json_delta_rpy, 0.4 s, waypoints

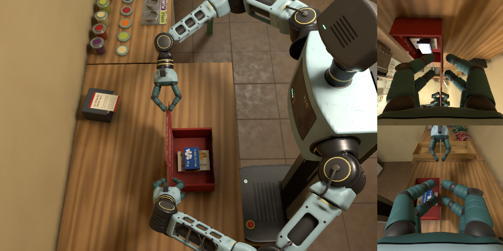R 515 -104 1135, -1 88 -47, 100 -1 -2, 10, tips 19 -15 129, 19 11 128, -19 10 128, -19 -11 128. L 514 146 1047, -3 -64 -77, 100 -2 -2, 19, tips 18 18 130, 19 -17 130, -19 -18 130, -19 18 130. Base. Camera 434 512 2184, 1 -46 -89, -100 3 -3

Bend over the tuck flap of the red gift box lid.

{"right": {"position": {"x": -0.7, "y": 4.7, "z": -2.7}, "rotation": {"roll": -0.2, "pitch": 0.5, "yaw": -0.1}, "grip": 0.00, "thumb": {"thumb_x": 0.0, "thumb_y": 8.8, "thumb_z": -2.3}, "index": {"index_x": 0.0, "index_y": -8.7, "index_z": -4.3}, "middle": {"middle_x": 0.0, "middle_y": -8.8, "middle_z": -5.1}, "ring": {"ring_x": 0.0, "ring_y": 8.9, "ring_z": -4.8}}, "left": {"position": {"x": -0.8, "y": -3.7, "z": -4.9}, "rotation": {"roll": 0.0, "pitch": -0.3, "yaw": 0.1}, "grip": 0.00, "thumb": {"thumb_x": 0.0, "thumb_y": -19.7, "thumb_z": -7.7}, "index": {"index_x": 0.0, "index_y": 28.1, "index_z": -13.4}, "middle": {"middle_x": 0.0, "middle_y": 27.8, "middle_z": -12.4}, "ring": {"ring_x": 0.0, "ring_y": -27.4, "ring_z": -12.3}}, "base": {"forward": 0.1, "left": 0.6, "turn_left": -0.1}}
